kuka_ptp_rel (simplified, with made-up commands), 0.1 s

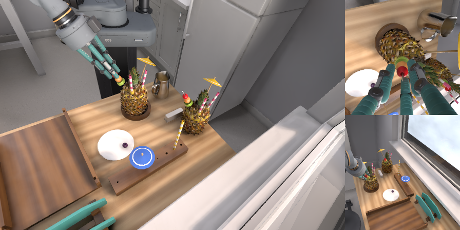R joints 78 -72 11 138 45 47 -116, 372 -20 201, 14 53 -84, -79 57 23, 28. Torso joints 777. Base. Camera 926 -19 638, -57 29 -77, 27 95 15

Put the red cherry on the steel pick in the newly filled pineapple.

PTP_REL {A1 0.16, A2 0.86, A3 -1.24, A4 -0.73, A5 -2.80, A6 1.92, A7 1.32}
